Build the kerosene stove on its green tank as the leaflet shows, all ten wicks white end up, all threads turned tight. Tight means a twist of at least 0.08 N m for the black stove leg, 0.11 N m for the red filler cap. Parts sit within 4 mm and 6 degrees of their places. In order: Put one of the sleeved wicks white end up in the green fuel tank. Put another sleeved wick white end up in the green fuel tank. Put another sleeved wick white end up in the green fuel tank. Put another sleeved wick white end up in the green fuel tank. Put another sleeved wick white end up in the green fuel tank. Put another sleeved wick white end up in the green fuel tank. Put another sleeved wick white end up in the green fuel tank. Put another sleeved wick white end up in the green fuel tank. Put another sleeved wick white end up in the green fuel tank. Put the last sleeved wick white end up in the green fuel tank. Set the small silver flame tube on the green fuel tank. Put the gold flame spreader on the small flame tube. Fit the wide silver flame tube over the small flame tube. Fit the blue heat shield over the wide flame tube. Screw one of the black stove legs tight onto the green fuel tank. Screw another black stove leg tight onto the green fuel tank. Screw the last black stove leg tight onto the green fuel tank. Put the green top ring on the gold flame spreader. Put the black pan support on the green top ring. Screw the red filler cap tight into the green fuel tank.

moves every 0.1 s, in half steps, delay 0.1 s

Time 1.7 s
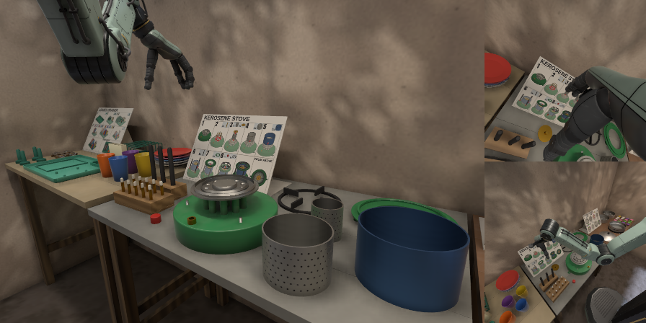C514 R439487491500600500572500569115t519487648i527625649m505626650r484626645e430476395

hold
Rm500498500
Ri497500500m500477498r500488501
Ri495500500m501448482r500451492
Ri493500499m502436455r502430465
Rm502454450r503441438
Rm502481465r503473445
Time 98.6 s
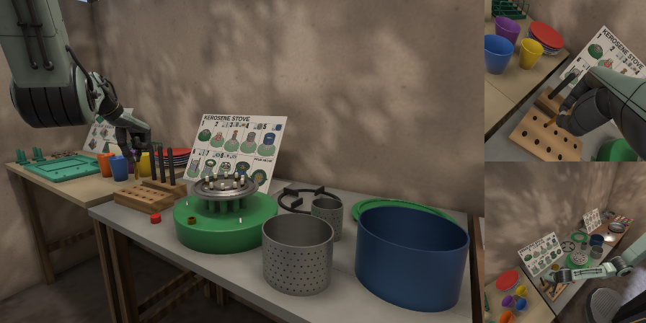C514 R411545475500600501553499585000t519542648i522565651m508552582r487548573e426494366

R576480437500522500500
R578480436499522498500m500500497r500501497
R578480436497522499500
R579480437497522499500t502509498m500501498r500501498
R578480436497522499500
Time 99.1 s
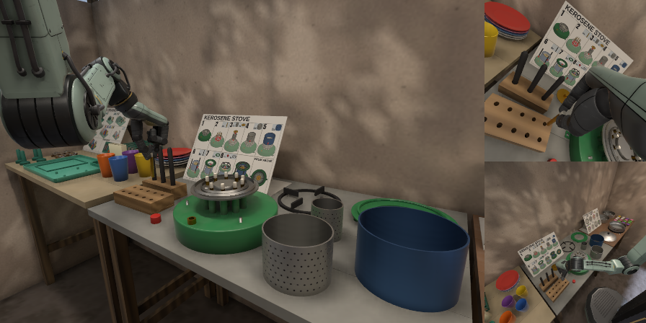C514 R432538457499600501569500573000t519542648i522565651m508553577r487550569e434500351

R578480436499522498500m500501499r500501499
R578480436499522498500
R578480436497522499500
R576480437497520499500
R578480436498520497500
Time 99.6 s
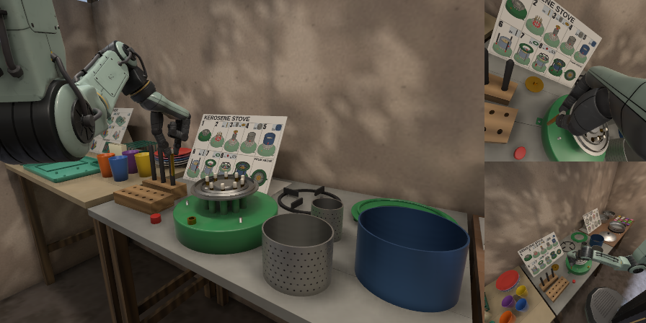C514 R453532440499600501582501558000t519541648i522565651m508554576r486551568e438502338

R578480436498522497500
R576482437499522498500
R574494441499520498500
R565508446497518499500
R542522465497512499500
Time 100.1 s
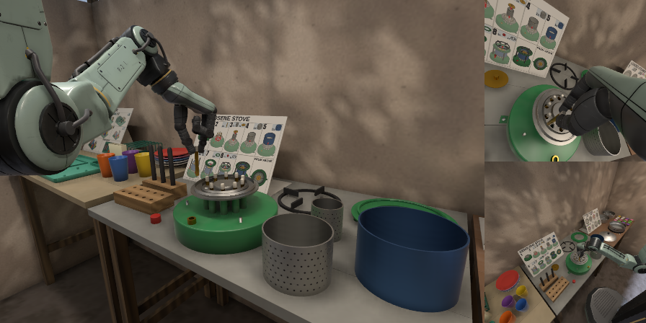C514 R473529423499600501591501541000t519541648i522565651m508554576r486551568e440503327

R518530487499506498500
R503522498
R500508500
hold
hold
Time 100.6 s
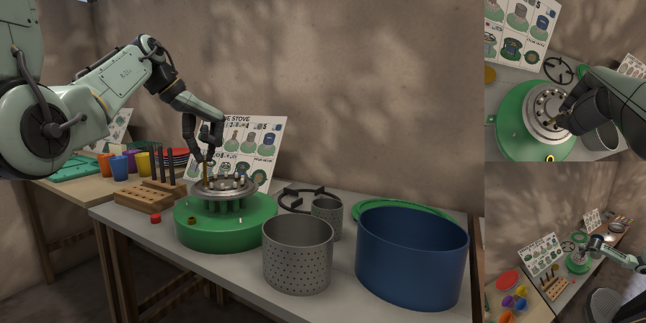C514 R477533420499600500593500538000t519541648i522565651m508554576r486551568e439503323

R502502503
R502506508
R501514506
R498520501
R499522498
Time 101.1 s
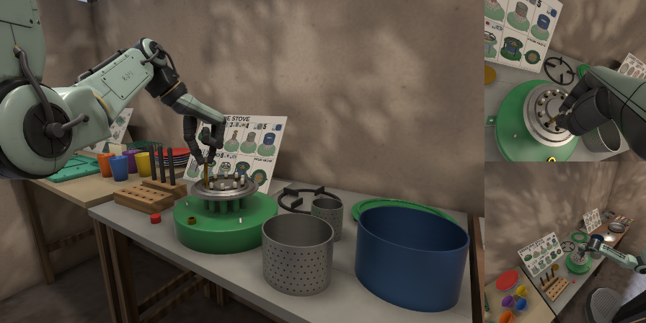C514 R478535421500600500593500538000t519541648i522565651m508554576r486551568e439503324

R498526497
R497538495
R495548496
R496544498
R498532497
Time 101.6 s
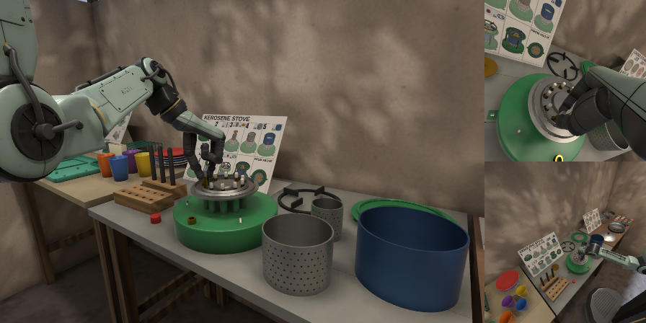C514 R477546420500600500593501538000t519541648i522565651m508554576r486551568e439503321

R498516497
R499506498
hold
hold
R500498500t501507498i501492497
Rt500502499i500497499
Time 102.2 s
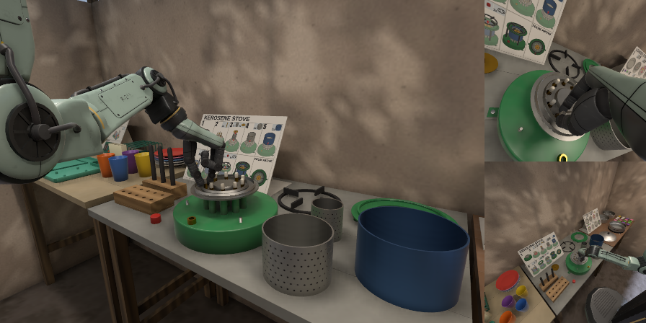C514 R476549420500600500593500538000t519541648i522565651m508554576r486551568e439503319

Rt500499500i500501500
hold
Ri500501500
R500498500t500499500i500501500
Rt500497500i499503500
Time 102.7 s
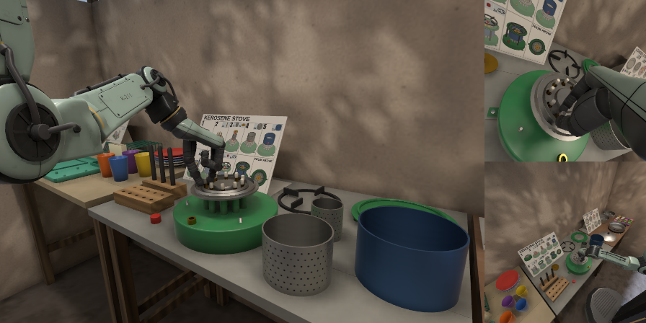C514 R476549419500600500593500538001t519540649i522567651m508554576r486551568e439503319

R500498500t500493500i499509499m500499503r500499503
R500496500t500491500i498513500m500497505r500498507
R500492500t500490500i498513500m500499508r500497508
R500482500t501489500i499511500r500499507
R503468498t500489500i499510499m500500504r500499505
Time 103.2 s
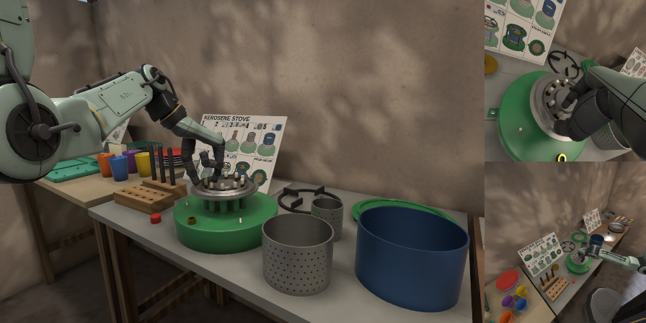C514 R476547419500600500593500538018t519529649i520581651m508552583r487549575e439503319

R524460485t500489500i499510499m500500503r500500503
R552462473t500489500i500511500m500500503r500500502
R572486461t500489500i500511500m500501504
R585512455t500488500i500511500
R590524456t500488500i500511500
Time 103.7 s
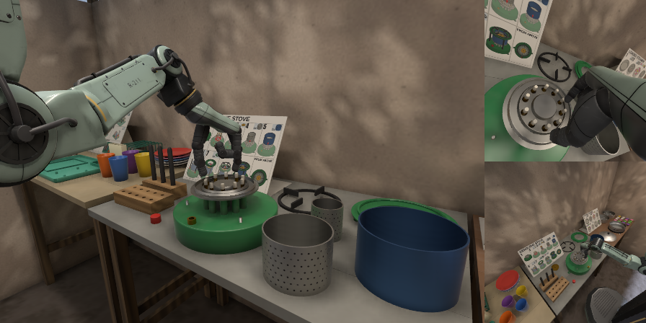C514 R486540414499600500593501538042t519513649i519596650m508552588r487548579e437503318

R594526461t500489500i500511500
R595526472t500489500i500511500
R598526480t500489500i500510500
R600526488t500491499i500508500
R602526494t500496500i500505500
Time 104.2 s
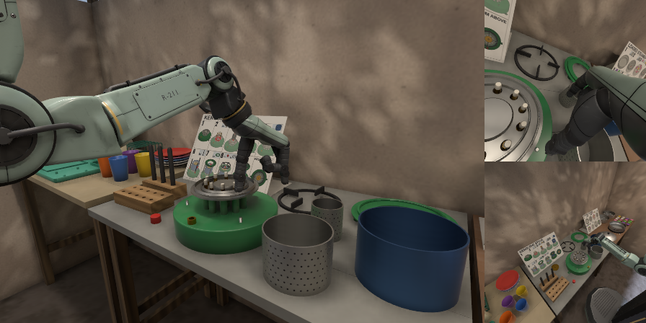C514 R515547404498600500593501538072t519493649i519616650m508553589r487549580e436503321

R602526501
R602526505t500501500
R600524509t500502500
R593522511
R569518509
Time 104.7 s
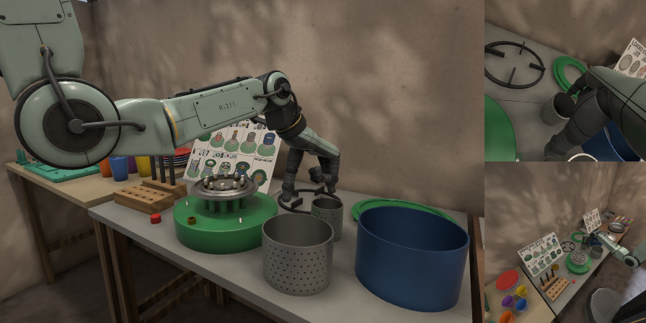C514 R543554405499600500593501538075t519492648i519619650m508553589r487549580e449502334

R545510508
R522504505500500496500
hold
hold
hold
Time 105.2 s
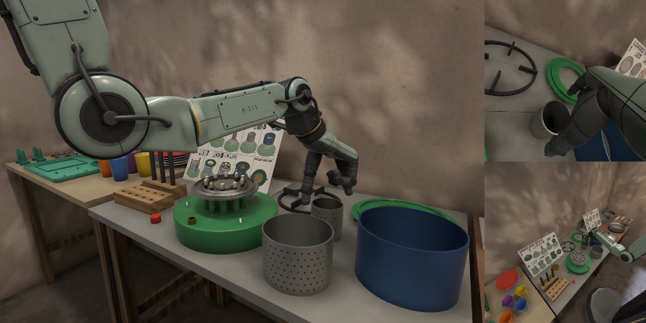C514 R551556406500600500593500538074t519492648i519619650m508553589r487549580e456501339

R500526500t500503500i500498500
R501548502t500506500i500495500
R498542501501500502500t500509500i500492500
R498526501t500510500i500490500
R500512500t500511500i500490500
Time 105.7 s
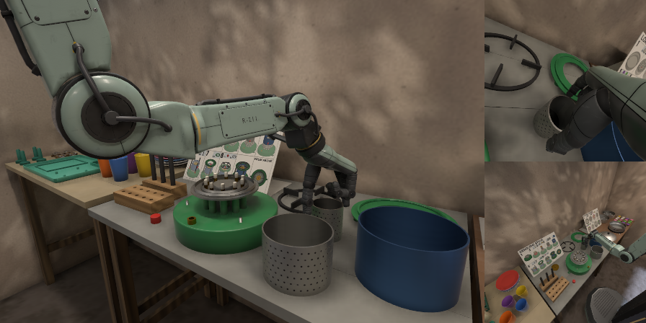C514 R551564406499600500593501538063t519500649i519612650m508553589r487549580e457501339

Rt500511500i500490500
Rt500511500i500490500
R500500500t500502500i500498500
Rt501506500i501494500m500500498r500500498
Rt501512500i502488500m500499496r500500496
Rt501515499i502486499
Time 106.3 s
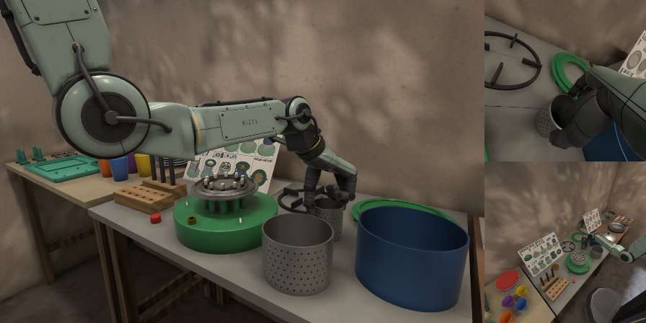C514 R551565406500600500593500538047t519511649i519602650m508553589r487549579e457501339

Rt500517499i501484499m500500496r500500496
Ri501484499m500500496r500500497
Rm500500496r500500497
Rt501516499m500500496r500501497
R500496500
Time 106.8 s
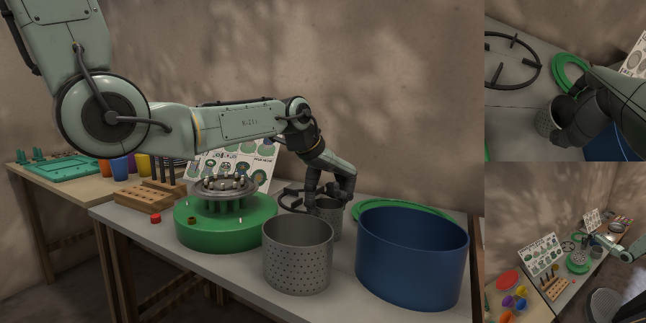C514 R551565406500600500593500538045t519512649i520601650m508552582r487549573e457501339

R500482500m500500496r500501497
R498462501
R486436504m500501497r500501497
R469414507
R447416514
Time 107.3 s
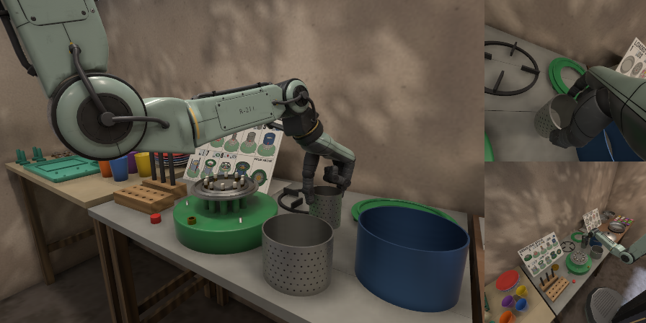C514 R549554407500600500593500538046t519512649i520600650m508553577r486550569e455501338

R425430520
R413442523
R407448524
R405448525
R407450524
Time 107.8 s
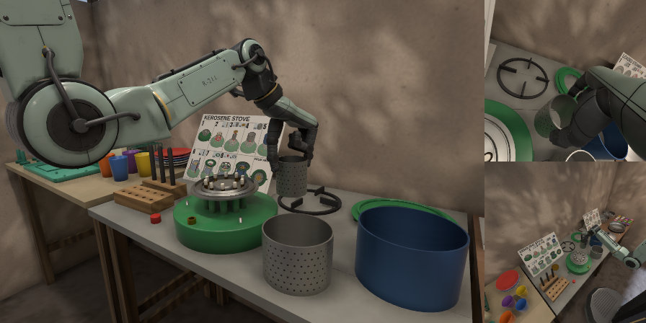C514 R528536413501600500593499538046t519512649i520600650m508553576r486551568e447502335

R408450526
R406450527
R405448525
R405454525
R411482524
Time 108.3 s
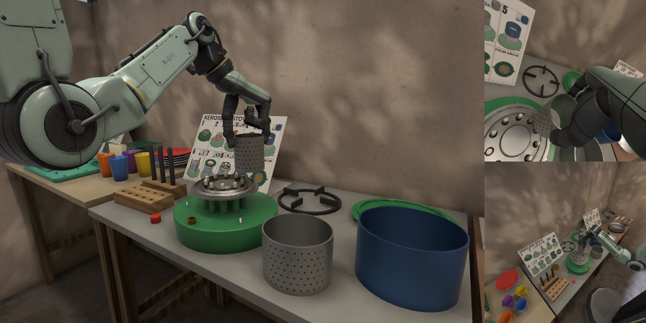C514 R505524419501600500593499538046t519512649i520600650m508553576r486551568e443503333

R422512522t502517499i501484499m500501499r500501499
R452532513
R482536504
R496524500
R500508500
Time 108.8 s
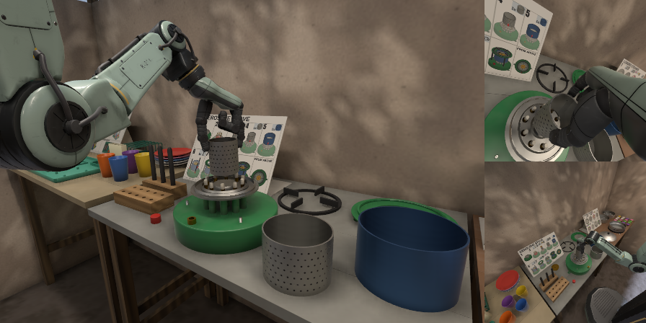C514 R488527423500600500593500538046t520512649i520600650m508554575r486552567e441503331

R500500500500500500500
hold
R500502500
R500510500
R499520498
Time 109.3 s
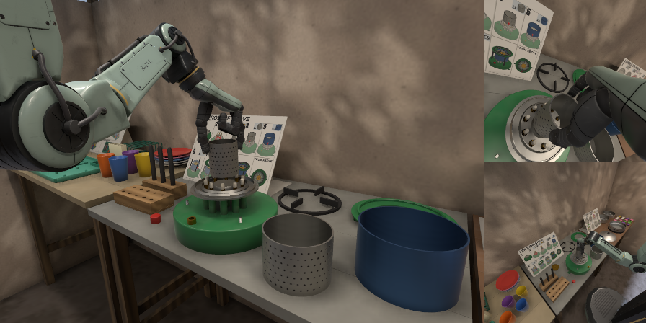C514 R488528423500600500593500538046t520512649i520600650m508554575r486552567e441503331

R499528498
R499530498
R499524498
R500516500
R500510500
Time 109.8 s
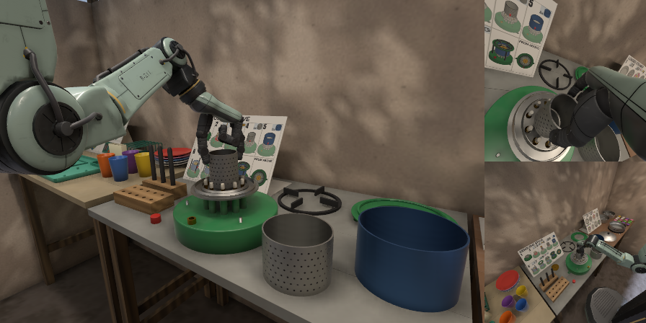C514 R488535423500600500593500538046t520512649i520600650m508554575r486552567e440503328

R500508500
R500504500
hold
R500500500
hold
Rt501512499i501488499
Rt500504500i500496500
R500498500t500499500i500501500
hold
R500498500t500499500
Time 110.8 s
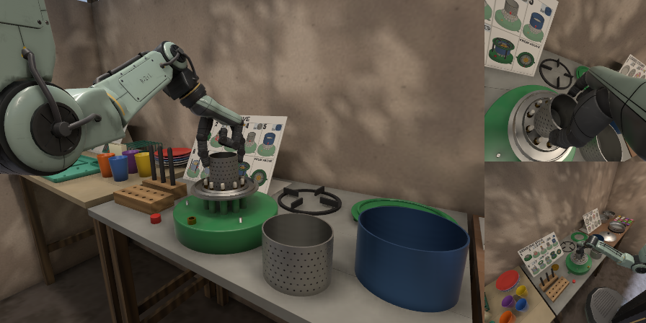C514 R488536423500600500593500538048t520511649i519602650m508554575r486552567e440503328

R500496500i500501500
R500492500t500497500i500503500
R500484500t500493500i500507500m500499504r500499504
R500478500t500490500i500509500m500498508r500498506
R500474500t500491500i500508500m500498509r500499507
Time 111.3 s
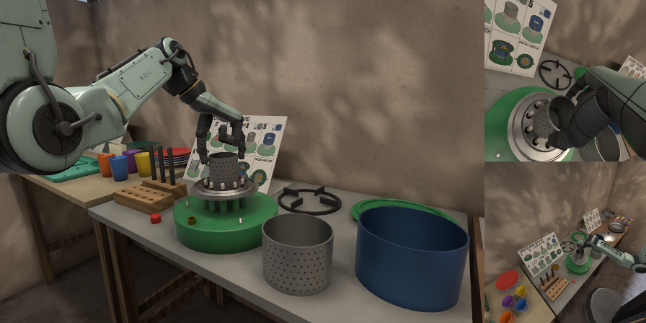C514 R488534423500600500593500538056t520505649i519608650m508553578r487551569e440503328

R500474500m500499508r500499507
R499486498m500500506r500499506
R500496500r500499505
Rm500501502
hold
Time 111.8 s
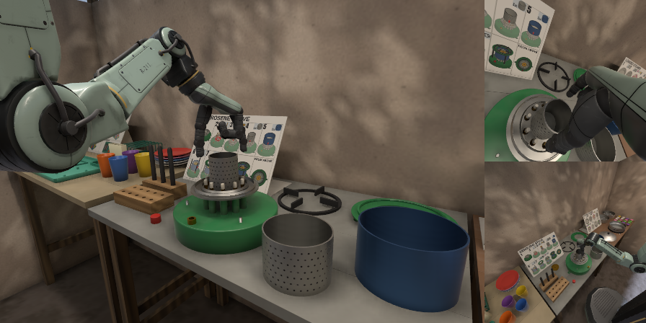C514 R488529423500600500593500538066t520498649i519614650m508552588r487549579e441503330

R500498500t500501500i500498500m500500501
R500484500500498500500t500505500i500495500
R499470506500494500500t500508500i500492500
R491472531500486500500t499510500i500490500
R482486558500478500500t499511500i500490500
R477520573500474500500t500511500i500490500
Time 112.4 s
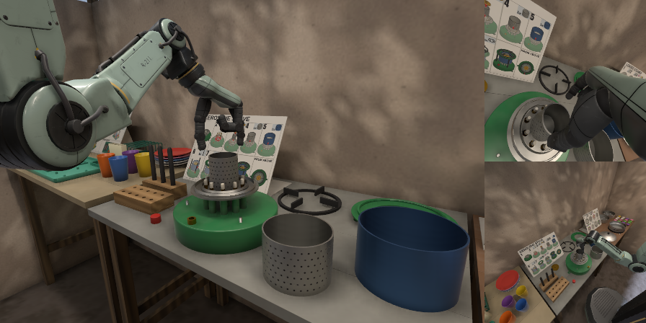C514 R488525424500600500591500541056t520504649i519607650m508552590r487549580e441503333

R476552576500476500500t500510500i500489500
R476564576500476500500t500509500i500490500
R475566574503476501500t500508500i500495500
R476566576503476501500t500502500i500497500
R476568576503476501500t500503500
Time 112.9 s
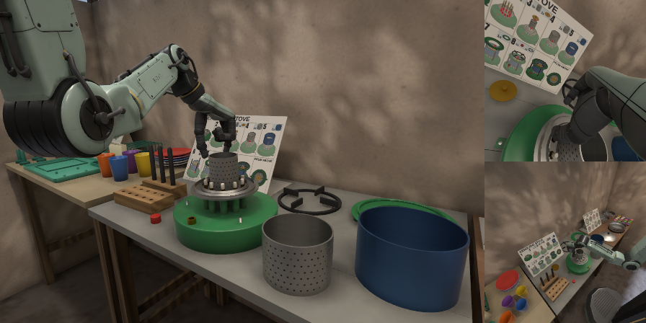C514 R481537446500600499578500563031t519521649i519590650m508552590r487549580e443502343

R476566576503476501500t500502499i500495499m500500499r500500499
R475566574503476501500t500501500i500499500m499500500r500499500
R475566574503476501500
R475566574503478501500m500500501
R478562572503478501500t500501500
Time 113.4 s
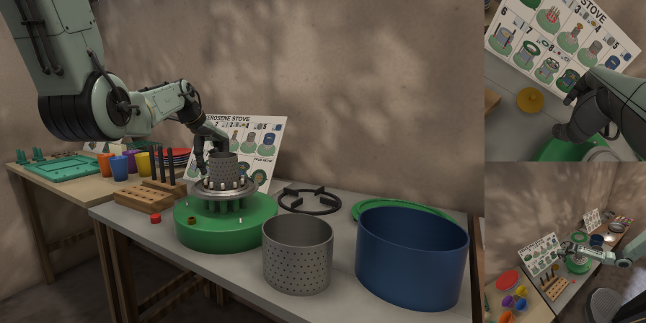C514 R475553465500600499563501577027t519523649i520588650m508552589r487548579e445498357

R480556566503480501500
R484544550503484501500
R488530533503488501500
R493516516
R499504506
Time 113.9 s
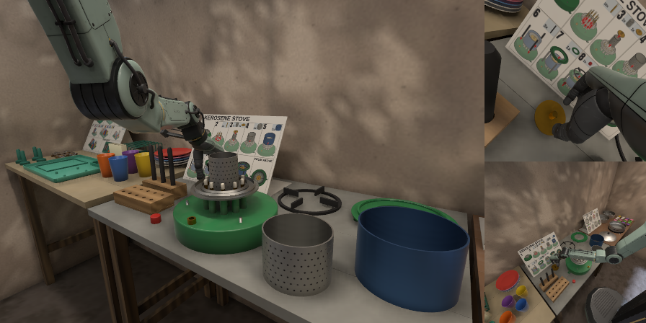C514 R469569483500600499547501588027t519524649i520589650m508552590r487548580e446492372

R500502500502500499500
hold
Rt500501500i500499500
R500514500t500505500i500495500
R497532499
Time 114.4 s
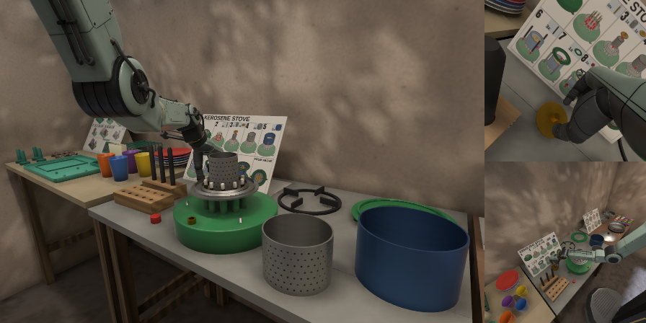C514 R469570484500600500547500588027t519524649i520589650m508552590r487548580e446492373

R497534499t500505500i500495500
R500522500503498501500t500504500i500494500
R500510500t500504500
R501504497500500500500t500504500i501494500
Rt500505500i501494500
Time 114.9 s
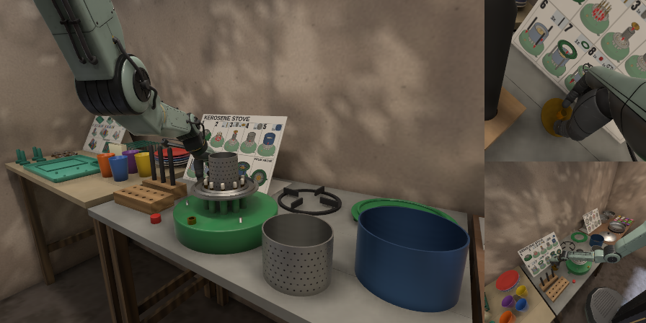C514 R469576484500600500546500589016t519531649i520580650m508552590r487548580e447491374

Rt500505500i501494500
Rt500505500i500494500
Rt500505500i500494500
Rt500505500i501494500
Rt500505500
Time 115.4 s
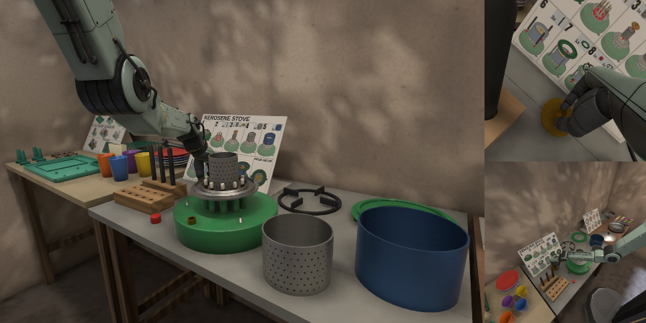C514 R469576484500600500546500589005t520538649i521572651m508552590r487548580e447491374

R500500500t500503499i501496499m500500499r500501500
Rt500506498i501492497m500500497r500501497
Rt500509497i501490496m500499496r500500496
Rt501509497m500500496r500500496
R500488500t501511497i501490497m500500496r500500497
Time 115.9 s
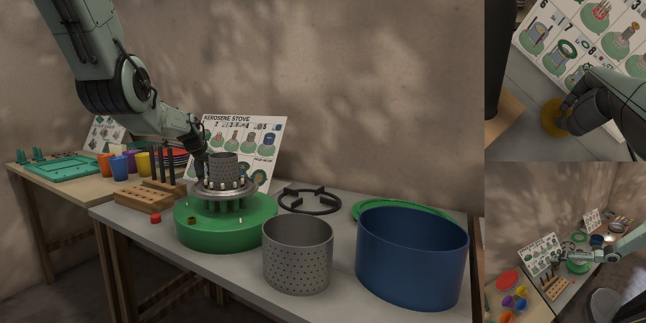C514 R469576484500600500546500589002t519539649i521569650m508552587r487549577e447491374

R500470500m500500496r500500497
R500444500m500500496r500500497
R500420500m500500496r500501497
R500410500m500500496r500501497
R500410500
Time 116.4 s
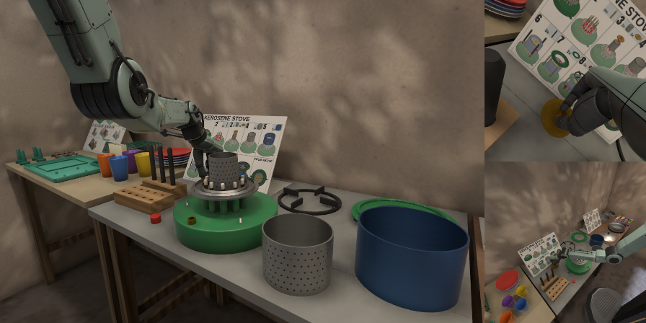C514 R469567484500600501546500589002t519540649i521570650m508552581r487549573e446493371

R500428500m500501497r500501497
R500452500
R500476500
Rm500501499r500502499
hold
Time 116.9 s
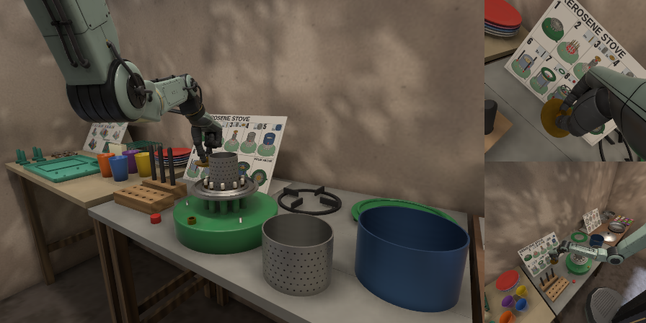C514 R469548484500600500546500589002t519540649i521570650m508553577r486550568e446493369

hold
R500498500 B500500498
B500500488
B500500473
R504500500 B500500460
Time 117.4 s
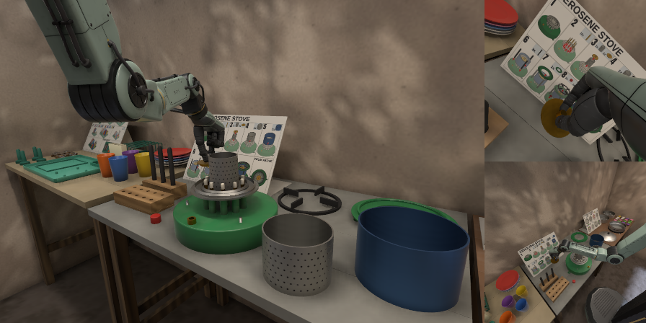C514 R471548483500600500548500588003t519540649i521570650m508554576r486552568e447493369

B500500452
B500500449
B500500451
B500500459
B500500472
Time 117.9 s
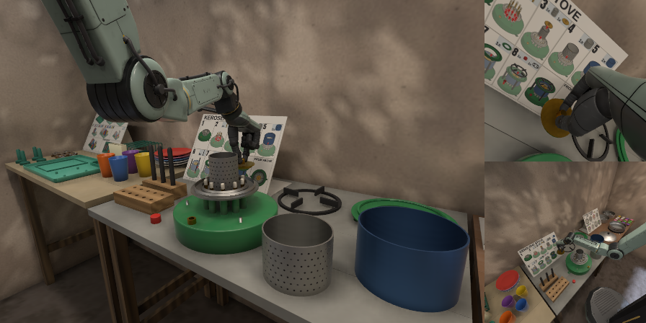C514 R503548471500600500563500577003t519540649i521570650m508554576r486552568e457493365

Rt502510497 B500500487
R496500501 B493500504
B480500520
B468499532
R489492497 B462499537
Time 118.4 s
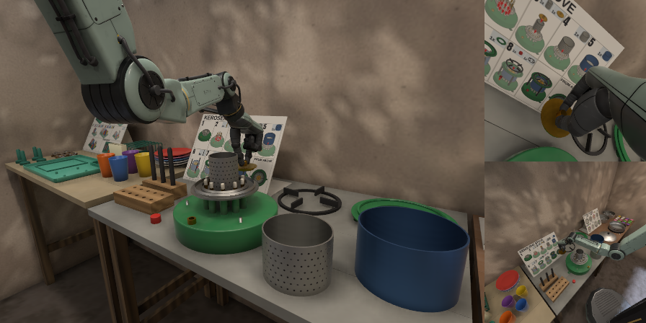C514 R499549469499600500563501577003t520540648i521570650m508554576r486552568e455493362

B465499533
B476499523
R510504502
R514506504
hold
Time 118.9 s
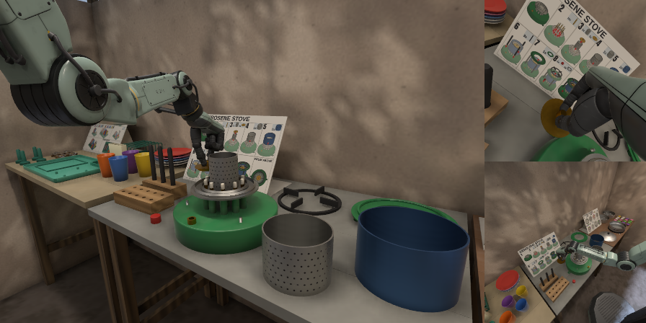C514 R473548467501600500557499582003t520540649i521570650m508554576r486552568e437493357

hold
hold
hold
hold
hold
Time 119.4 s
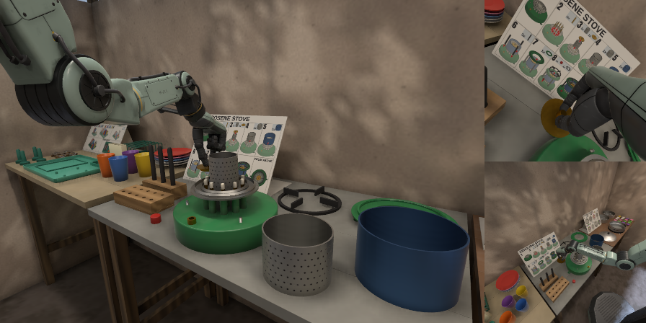C514 R473548467500600500557500582003t520540649i521570650m508554576r486552568e438493357

hold
hold
R498482497
R501464494
R508442481500498500500
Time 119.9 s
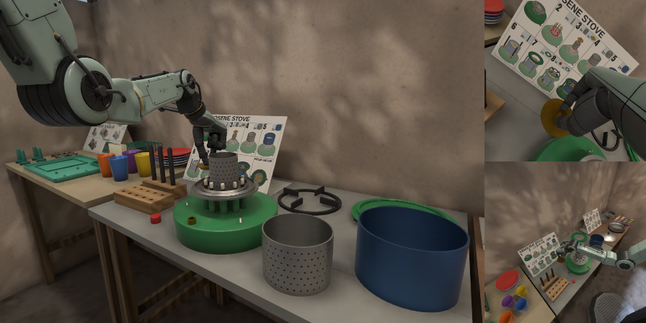C514 R473545467500600500557500582003t520540648i521570650m508554576r486552568e438493357

R514426463500496500500
R520430438498494501500
R525442422498494501500
R527452412498494501500
R530456410497494500500
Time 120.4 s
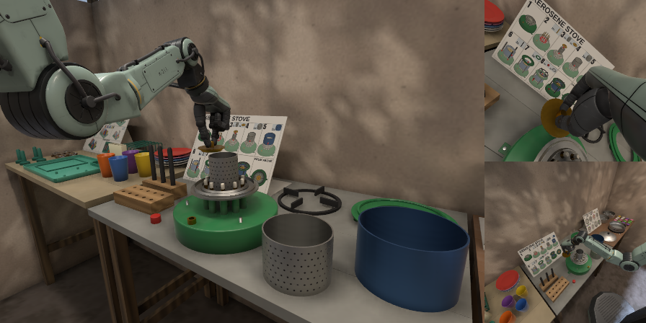C514 R478528452500600501553499585003t520540648i521570650m508554576r486552568e438496348

R530458410497494500500
R530460410498494501500
R529472411498494501500
R527488418497494500500
R517510448
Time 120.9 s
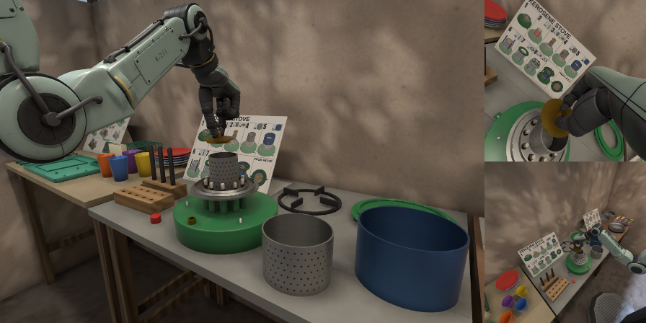C514 R486519428500600501548499588003t520540648i521570650m508554576r486552568e437501334

R509526480
R503522495
hold
hold
hold
